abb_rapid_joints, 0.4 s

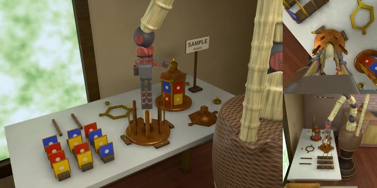R joints -31 8 35 106 -1 31 -27, 433 241 935, 1 0 -100, 86 -52 1, 32. Torso joints 257. Base. Camera -402 743 1444, 78 -45 -43, -52 -86 -5
MoveAbsJ [-31.0,7.8,34.9,105.8,-0.7,31.0,-27.4], vmax, fine, tool0;
g_MoveTo 32.2;
Set_torso [257.0];
Set_base [0.0,0.0,0.0];

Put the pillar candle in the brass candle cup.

MoveAbsJ [-30.8,9.2,34.9,104.8,0.5,31.7,-28.5], vmax, fine, tool0;
g_MoveTo 28.3;
